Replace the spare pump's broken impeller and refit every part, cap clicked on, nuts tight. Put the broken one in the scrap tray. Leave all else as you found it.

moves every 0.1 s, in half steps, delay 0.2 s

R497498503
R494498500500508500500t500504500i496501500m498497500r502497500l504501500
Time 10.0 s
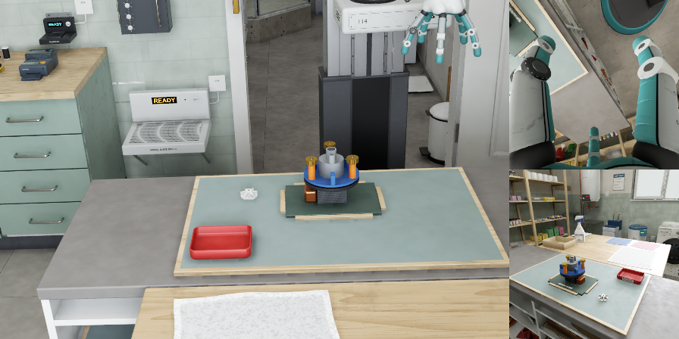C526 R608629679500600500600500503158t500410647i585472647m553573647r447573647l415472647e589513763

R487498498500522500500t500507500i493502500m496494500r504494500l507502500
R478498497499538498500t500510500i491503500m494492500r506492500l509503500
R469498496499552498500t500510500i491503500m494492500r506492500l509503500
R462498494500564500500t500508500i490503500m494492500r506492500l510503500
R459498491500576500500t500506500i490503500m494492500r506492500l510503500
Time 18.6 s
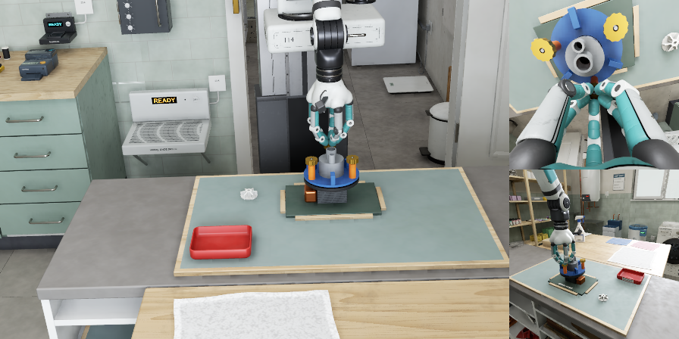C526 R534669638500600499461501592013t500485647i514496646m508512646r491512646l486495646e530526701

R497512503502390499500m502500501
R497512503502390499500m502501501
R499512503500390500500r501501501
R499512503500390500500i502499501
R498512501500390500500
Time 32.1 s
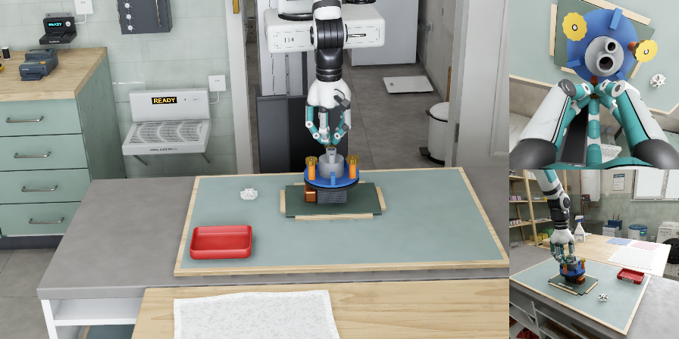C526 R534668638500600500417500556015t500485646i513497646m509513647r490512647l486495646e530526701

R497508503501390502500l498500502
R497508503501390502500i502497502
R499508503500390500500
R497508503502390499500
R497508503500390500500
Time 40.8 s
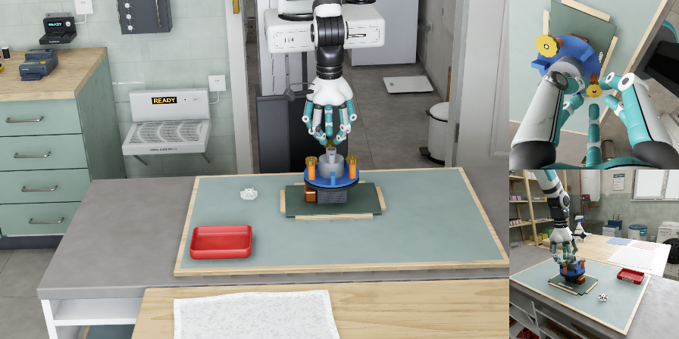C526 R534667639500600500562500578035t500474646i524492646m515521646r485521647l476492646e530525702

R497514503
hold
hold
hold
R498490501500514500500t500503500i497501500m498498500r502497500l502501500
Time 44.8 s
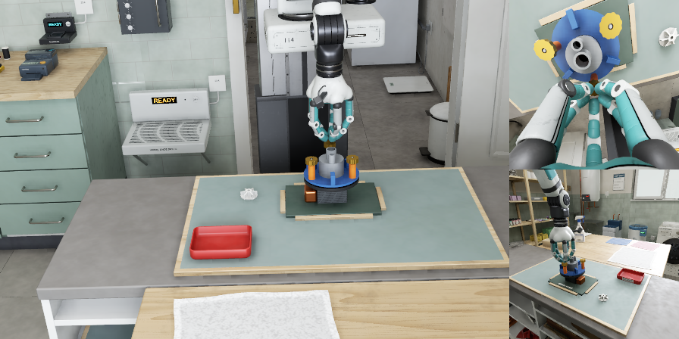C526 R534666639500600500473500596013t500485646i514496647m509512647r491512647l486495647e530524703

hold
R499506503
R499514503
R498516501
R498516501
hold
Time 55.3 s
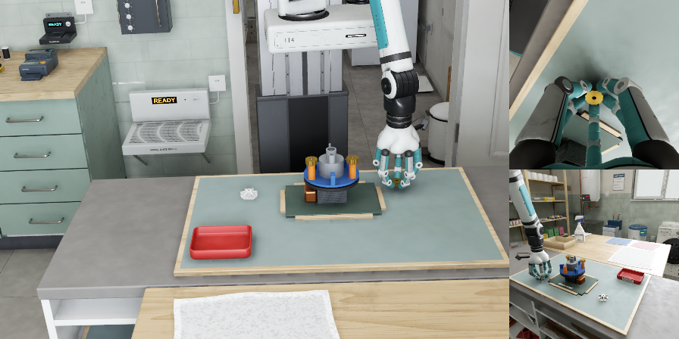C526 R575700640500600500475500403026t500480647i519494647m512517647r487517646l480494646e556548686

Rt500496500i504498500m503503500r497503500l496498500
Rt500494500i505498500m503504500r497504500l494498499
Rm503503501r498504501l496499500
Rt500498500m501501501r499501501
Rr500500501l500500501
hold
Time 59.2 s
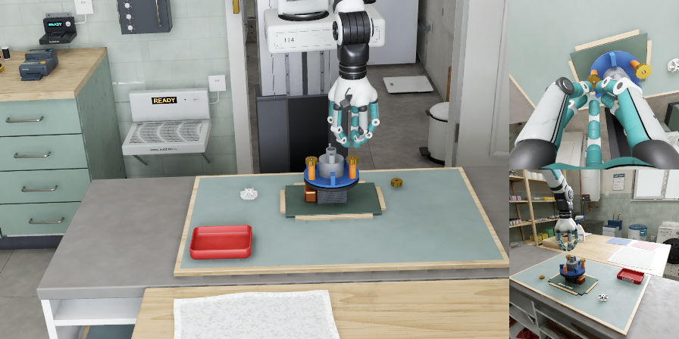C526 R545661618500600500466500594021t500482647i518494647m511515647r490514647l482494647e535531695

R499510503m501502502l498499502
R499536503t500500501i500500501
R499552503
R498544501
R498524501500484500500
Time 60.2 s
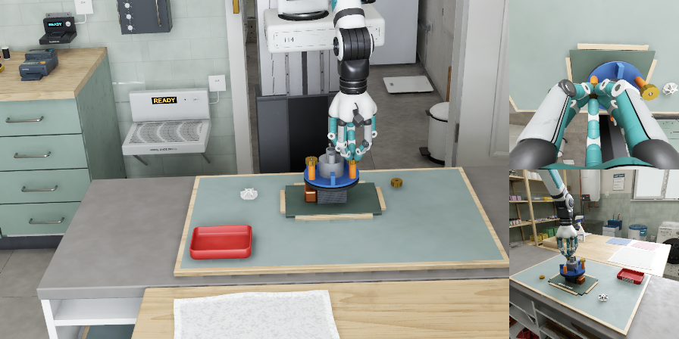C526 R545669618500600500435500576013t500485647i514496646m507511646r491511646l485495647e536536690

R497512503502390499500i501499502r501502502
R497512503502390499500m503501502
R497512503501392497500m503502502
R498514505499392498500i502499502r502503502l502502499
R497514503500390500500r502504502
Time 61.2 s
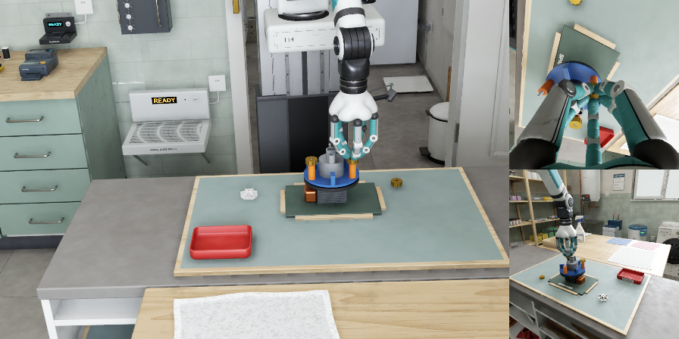C526 R545669618500600500457499410014t500485647i513495646m510512647r491510647l485495647e536535690

R499514503500390500500i503500501r502507501l503502498
R497514503501390502500i504500502r501506502
R498514501501390502500m499500500
R499512503500390500500
R499514503500392500500r500506503l504502498
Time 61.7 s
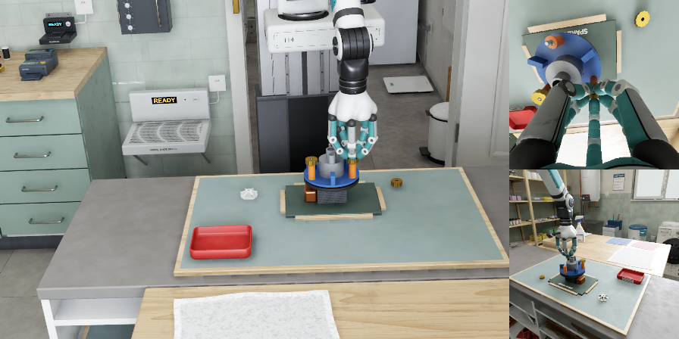C526 R545669618500600500552500415014t500485647i514495646m510512647r492512646l485496647e535535690

R499514503500390500500r499506503
R499514503500390500500
R499514503500390500500i503500503
R499514503498390501500m499499499r498506503l503501498
R499514504498390501500r497506503
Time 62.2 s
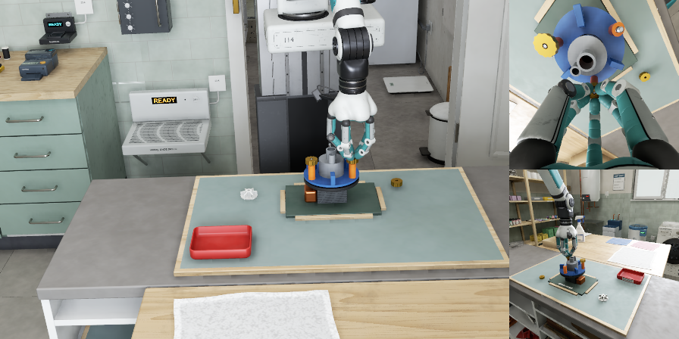C526 R545669618500600500600500497014t500485647i515496646m509513647r493512646l486496647e535536690

R499514504500390500500m499498499
R499514504500390500500i503498503r497506503l499499501
R499514504500392500500m499497499r497506503l498499502
R499514504500396500500
R499504504502430499500r496506503
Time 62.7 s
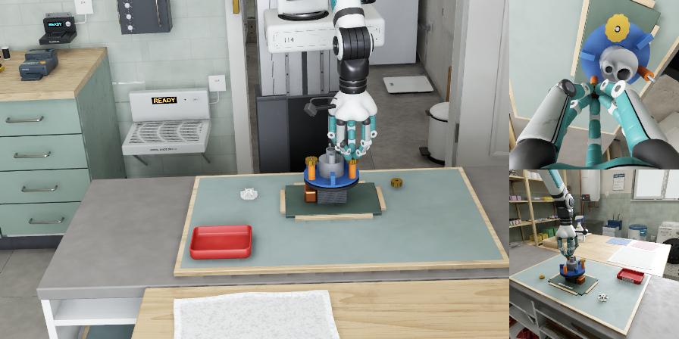C526 R545669618500600500557500582015t500485647i514497646m509514647r493512646l488497645e535535691

R499494504502476499500i504497502r496505503l499499500
R499492503499534498500
R499492503497580499500i500500499m500500499r501498499
R498496505500602500500i498501498m500501500r502496497
R497498503500608500500r502495498
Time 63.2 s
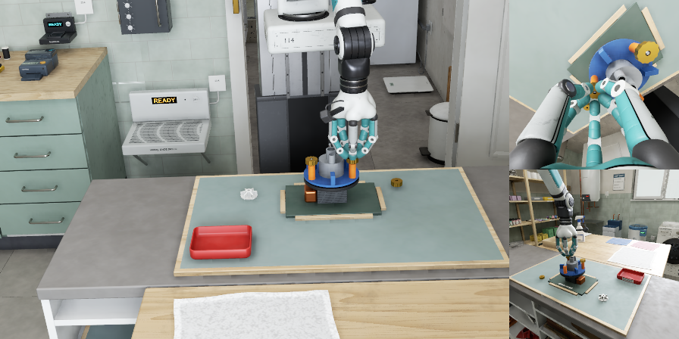C526 R545668617500600500521500598017t500485647i517494649m508511646r489517649l486495646e535535691

R498498501500608500500r501497499
R499498503500608500500
R499498503500608500500
R497498503500608500500
R496498501500608500500
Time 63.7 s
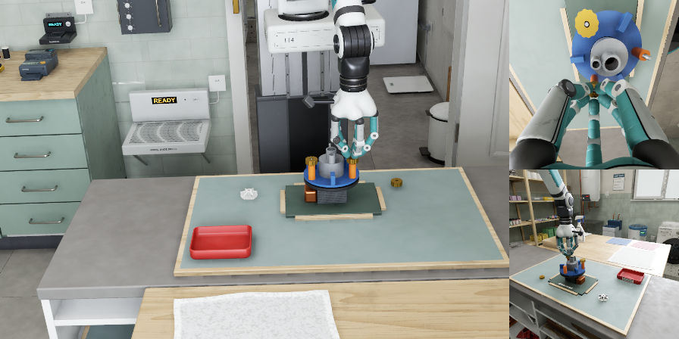C526 R545668618500600500592500538014t500485647i515495647m508512646r491512647l486495646e535535691

R498498501500608500500
R499500503500608500500
R499500503499608498500
R497498503499608498500
R496496501500608500500
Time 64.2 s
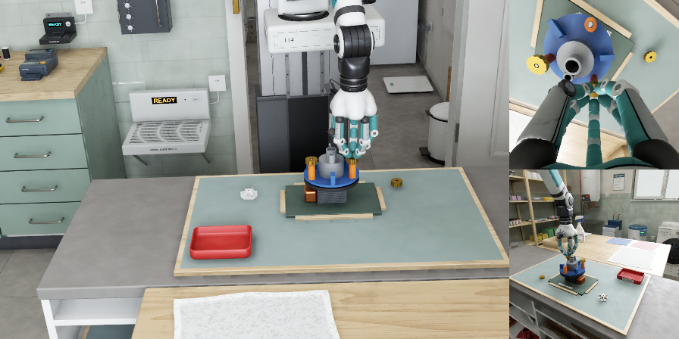C526 R545668618500600500582500443014t500485647i515495647m508512646r491512647l486495646e536535691

R498498501500608500500
R499500503500608500500
R499500503500608500500
R499498503500608500500
R498498501500608500500
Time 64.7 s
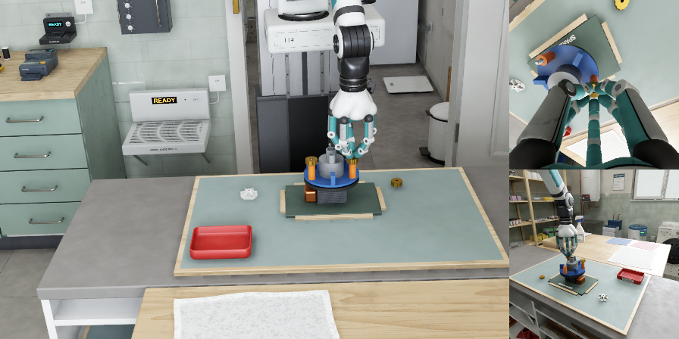C526 R545668618500600500497500400014t500485647i515495647m508512646r491512647l486495646e535535691

R497498503500608500500
R497498503500608500500
R497498503498608501500
R498498501498608501500
R499498503499608498500
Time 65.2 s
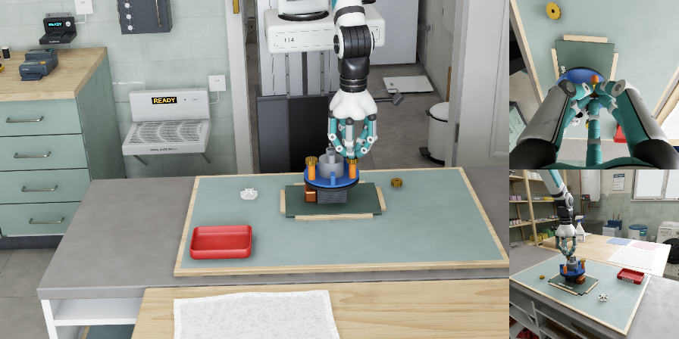C526 R545668618500600501415500448014t500485647i515495647m508512646r491512647l486495646e535535691

R498498501499608498500
R496498501500608500500
R499498503500608500500
R499498503500608500500
R499498503500608500500
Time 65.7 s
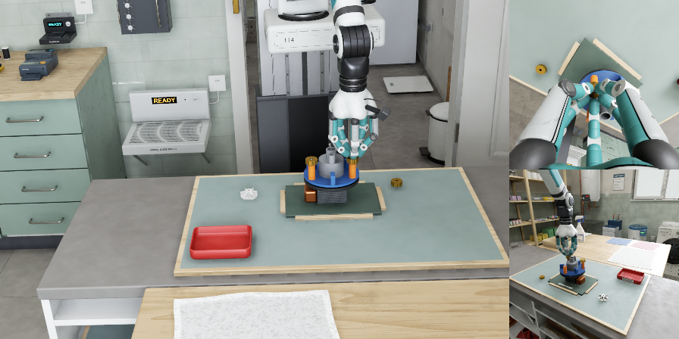C526 R545668618500600500410500543014t500485647i515495647m508512646r491512647l486495646e535535691

R497498503500584500500
R497498503500542500500
hold
hold
R498508501500500500500
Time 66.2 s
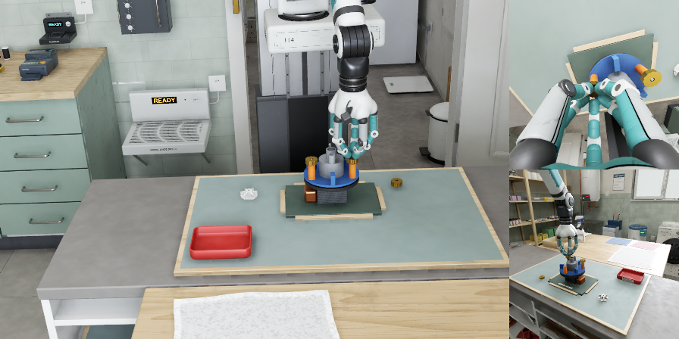C526 R545668618500600500466500594014t500485647i515495647m508512646r491512647l486495646e535535691

R498516501500494500500
R498512501500456500500
R499508503500416500500
R499508503500394500500m502500501
R499508503500390500500l499501501
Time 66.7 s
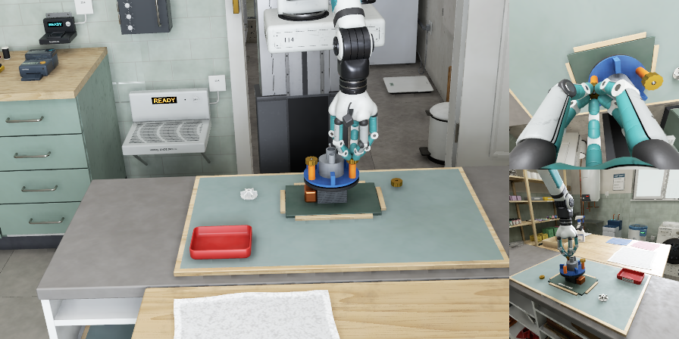C526 R545669618500600500455500589014t500485647i515495647m508512646r491512647l487495646e535535690

R499508503499390498500
R497508503499390498500m502500502l498501502
R497508503500390500500m503500502r501499499l498500502
R499510503500390500500
R499510503500390500500
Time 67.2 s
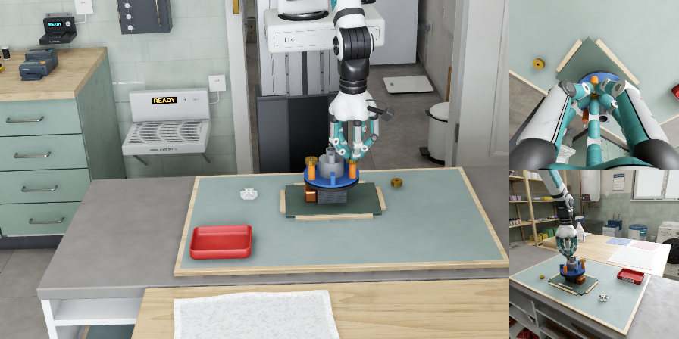C526 R545669618500600500401500513014t500485647i515495647m507512646r491513647l487495646e535535691

R499510503500390500500l498501502
R498510501500390500500m504501502
R498510501500390500500l497501502
R498510501500390500500
R499510503502390499500m504502502
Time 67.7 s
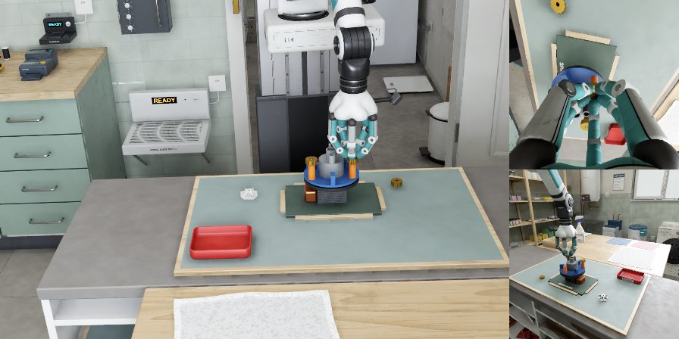C526 R545669618499600500435499424013t500485647i515495647m508511646r491512646l487495646e536535691

R499510503501390497500i499501500l496502502
R499510503499390498500
R499510503500390500500m505503502l495502502
R499510503500390500500
R499510503500390500500l494503502
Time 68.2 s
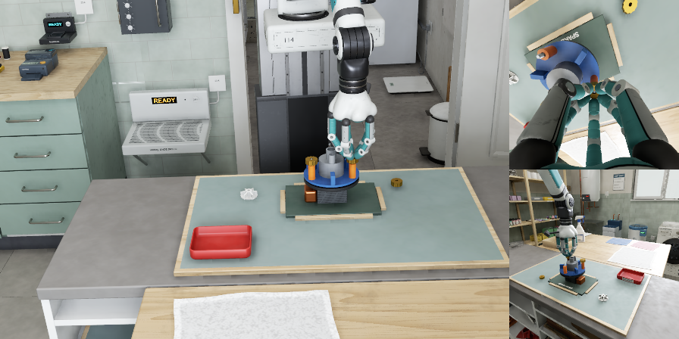C526 R545668618500600500528500404013t500485647i515495647m508511646r491512646l487494646e535535691

R499510504500390500500
R499510504500390500500i498500499m504503503
R499510503502390499500l493503503
R499510503501390502500m505504503
R499510503500390500500
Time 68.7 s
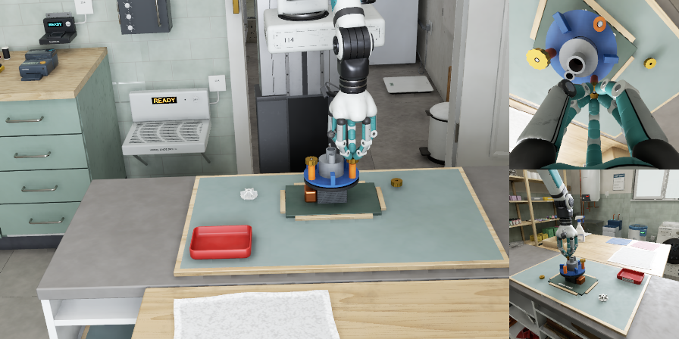C526 R545669618500600499596500472013t500485647i515495647m508511646r491512646l487495646e535535691

R499510503500390500500i497500499l493502503
R497510503500390500500i497500498l492502503
R497510503500390500500
R497510503500390500500
R499510503500390500500m505504503l492501503
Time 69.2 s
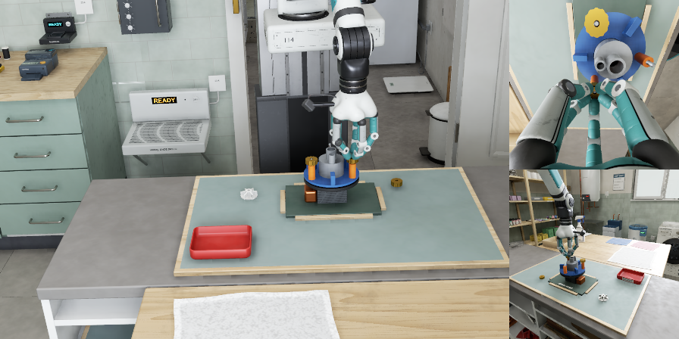C526 R545668618500600500576500565014t500485647i515495647m509512646r491512646l487496646e535535691

R499506504500418500500r500499500
R499496504498460501500l492500503
R497492503498516501500i497501498
R497492503500568500500i499501500m504503503l500498500
R497496503500598500500i501500501m498499499l505498498
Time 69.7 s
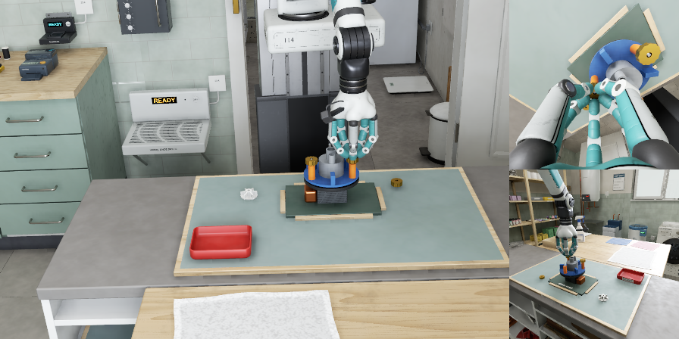C526 R545668618500600500510500599015t500485647i514495646m509513647r491512647l482497648e535535691

R499498503500608500500m496497498
R499498503500608500500l504500499
R499498503500608500500
R497498503500608500500m499499499
R497498503500608500500
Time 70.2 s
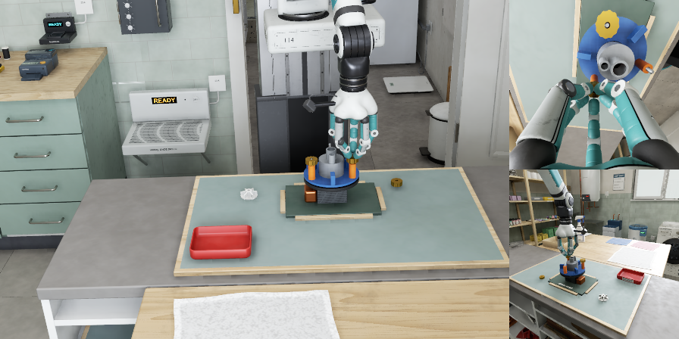C526 R545668618500600500579500561015t500485647i514495646m510513647r491512646l485495647e535535691

R498498501500608500500
R498498501500608500500
R498498501500608500500
R499498503500608500500
R499500503500608500500
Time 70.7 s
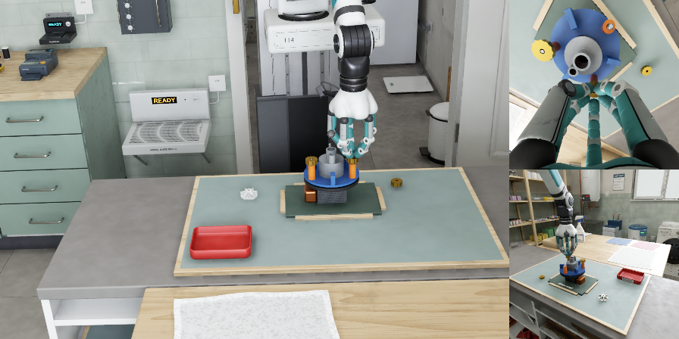C526 R545667618500600500594500466014t500485647i514495646m509512646r491512646l486496647e535535691

R497500503500608500500
R496498501500608500500
R496498501497608499500
R499498503497608499500
R499498503500608500500
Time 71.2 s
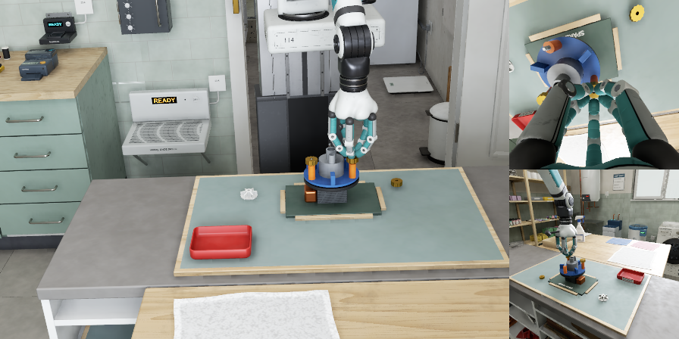C526 R545668618500600501523501403014t500485647i514495646m509512646r491512646l486496647e535535691

R498498501500608500500
R498498501500608500500
R497498503500608500500
R497498503499608498500
R497498503499608498500
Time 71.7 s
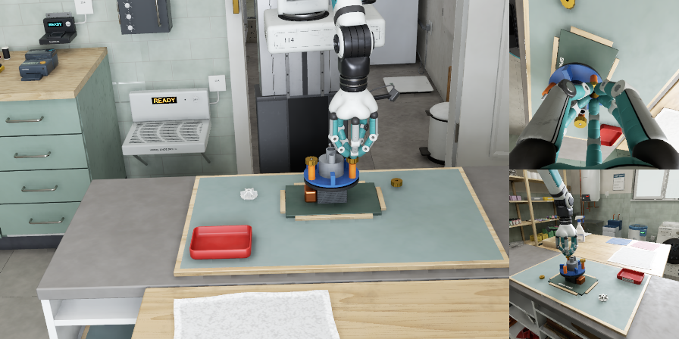C526 R545668618500600500439500421014t500485647i514495646m509512646r491512646l486496647e535535691

R499498503500608500500
R499498503500608500500
R499498503500608500500
R498498501500610500500
R498498501500608500500
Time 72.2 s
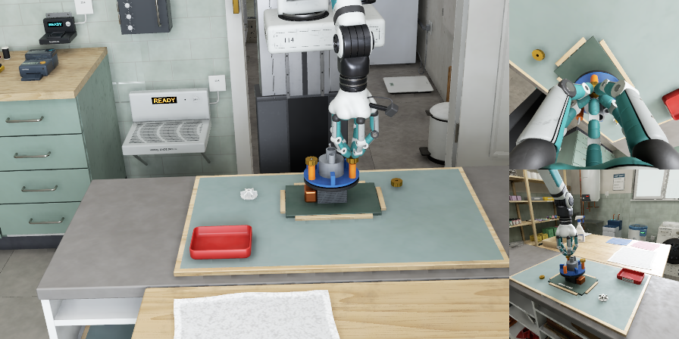C526 R545668618500600500402500518014t500485647i514495646m509512646r491512646l486496647e535535691

R499500503500608500500
R497498503500596500500
R497498503500556500500
hold
hold
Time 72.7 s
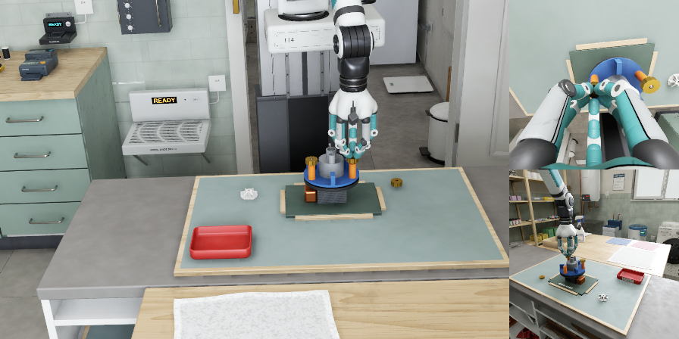C526 R545668618500600500459500591014t500485647i514495646m509512646r491512646l486496647e535535691

R499506503
R499514503500492500500
R498512501500456500500
R498508501500416500500
R499508503500396500500i501499501m501500501l501500499
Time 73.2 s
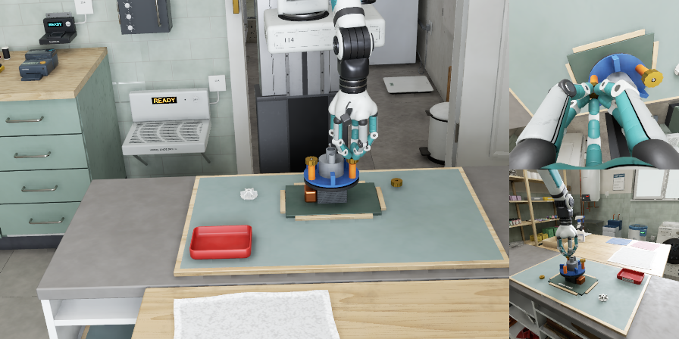C526 R545668618500600500465500594014t500485647i513496646m508512646r491512647l485495647e535535691

R499508503499390498500i502499501r501500500
R499508503499390498500m502500501
R499508503500390500500i502499502
R499508503500390500500i503498502m503500502
R499508503502390499500t500500499l502501499
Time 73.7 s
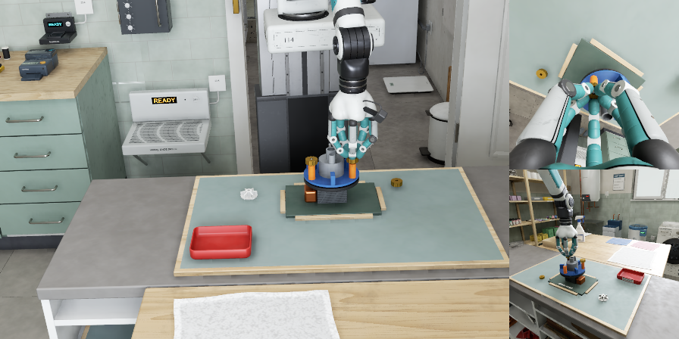C526 R545669618500600500405500533014t500485647i513496646m507512646r491512647l485495647e535535691

R499508503502390499500
R499508503502390499500m504501502
R499508504500390500500i504499503l503502499
R499508504500390500500i505499503m505501503
R499508504502390499500
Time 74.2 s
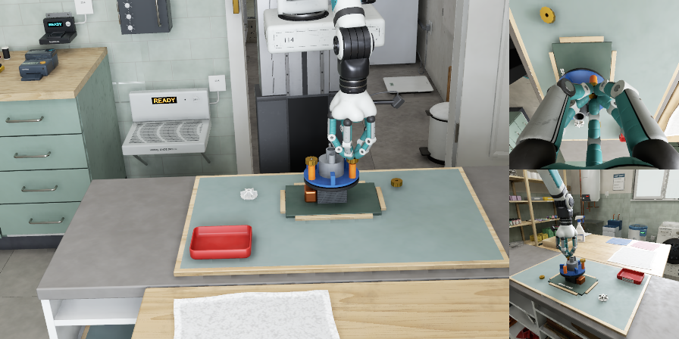C526 R545668617500600500421500438013t500485646i513495646m507511646r491512647l485494647e536535691

R499510503502390499500m505501502l503502498
R499510504502390499500i505498503
R498510505501390502500i506499503m506503503l504503498
R498510505501390502500
R498510505501390502500
